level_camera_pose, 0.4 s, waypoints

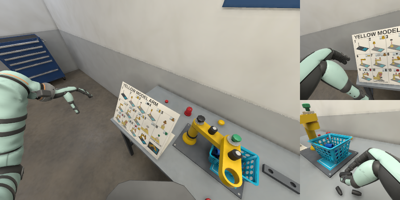R 486 526 -63, -70 64 31, 40 -1 92, 2, tips 13 28 104, 13 49 106, 5 37 55. L -297 323 315, 42 91 -4, -11 0 -99, 81, tips 13 10 103, 18 -89 104, 3 -90 105. Base. Head 2 40. Camera 633, 0 69 72, 100 0 0
R621632234430564531540499592002t500500500i500500500m500500500 L426581329542591496489500401081t500500500i500500500m500500500 B500500500 E500500

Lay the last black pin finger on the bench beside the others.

R616646224427558536544500590000t501506498i501494498 L426581329542591495489500401081
